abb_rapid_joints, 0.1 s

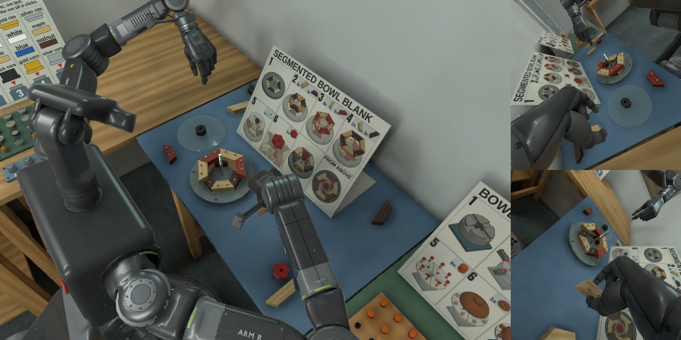R joints 105 58 -85 128 98 -58 -18, 395 -113 104, 24 -3 -97, 9 100 -1, 11, tips 15 28 124, 15 63 125, 6 45 63, -10 42 56, -22 42 51. L joints 105 61 -77 76 125 -97 -67, 486 343 164, 0 1 -100, 1 100 1, 22, tips 15 -21 124, 15 -72 125, 6 -44 74, -10 -40 66, -21 -39 60. Torso joints 209. Base. Camera 59 -530 931, 36 50 -79, 80 -59 -1
T_ROB_R: MoveAbsJ [105.0,57.8,-84.9,127.9,97.6,-57.9,-18.3], vmax, fine, tool0;
T_ROB_R: g_MoveTo 11.2;
T_ROB_R: Set_thumb [15.0,27.8,124.2];
T_ROB_R: Set_index [15.3,63.3,125.3];
T_ROB_R: Set_middle [6.3,44.7,62.8];
T_ROB_R: Set_ring [-10.4,42.0,56.3];
T_ROB_R: Set_little [-21.8,41.6,51.1];
T_ROB_L: MoveAbsJ [104.9,61.0,-77.5,75.7,124.5,-97.4,-66.8], vmax, fine, tool0;
T_ROB_L: g_MoveTo 21.8;
T_ROB_L: Set_thumb [15.3,-21.2,124.0];
T_ROB_L: Set_index [15.4,-72.3,125.3];
T_ROB_L: Set_middle [6.5,-43.6,74.2];
T_ROB_L: Set_ring [-10.0,-40.3,66.0];
T_ROB_L: Set_little [-21.4,-38.9,59.6];
Set_torso [208.5];
Set_base [0.0,0.0,0.0];

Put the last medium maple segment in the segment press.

T_ROB_R: MoveAbsJ [105.2,49.8,-84.8,127.2,93.6,-57.3,-11.4], vmax, fine, tool0;
T_ROB_R: g_MoveTo 0.0;
T_ROB_R: Set_thumb [16.0,44.1,119.3];
T_ROB_R: Set_index [17.7,48.2,120.4];
T_ROB_R: Set_middle [6.3,44.8,62.7];
T_ROB_R: Set_ring [-10.6,42.2,56.1];
T_ROB_R: Set_little [-21.2,40.9,51.2];
T_ROB_L: g_MoveTo 21.5;
T_ROB_L: Set_thumb [15.4,-20.8,124.0];
T_ROB_L: Set_index [15.8,-72.1,125.3];
T_ROB_L: Set_middle [6.5,-43.9,73.8];
T_ROB_L: Set_ring [-10.2,-40.2,65.1];
T_ROB_L: Set_little [-21.0,-39.3,59.2];
